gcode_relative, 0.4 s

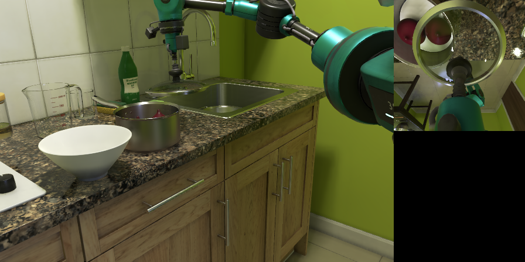R 449 -462 186, -5 6 -100, -56 -83 -3, 0. Camera 445 479 323, -5 -95 -32, -100 6 -3

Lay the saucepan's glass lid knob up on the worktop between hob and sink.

G91 G1 X-55.2 Y-50.1 Z-21.3 A-2.3 B-1.9 C-7.2 S0.0
